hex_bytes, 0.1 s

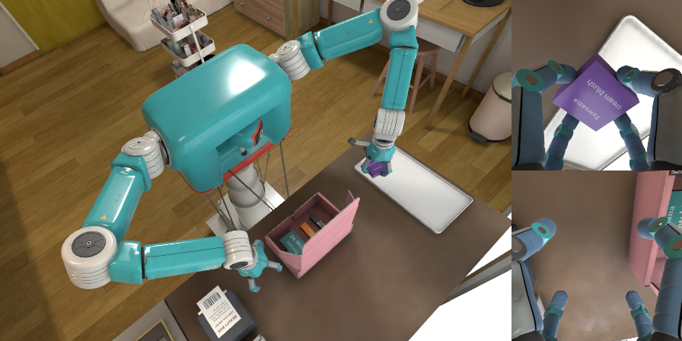R -115 866 252, 12 99 10, 98 -10 -15, 95, tips 0 -55 123, 54 0 123, 0 54 123, -54 0 123. L 274 884 573, 1 100 -1, -45 1 89, 52, tips 0 33 123, 34 0 123, 0 -33 123, -32 0 123. Base. Camera 1739, -12 82 55, 99 14 0

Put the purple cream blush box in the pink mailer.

8008008008008008003DA80080080080080080080080080080080080094584E7DE800800800B43800800800800800800800800800800800800800800800
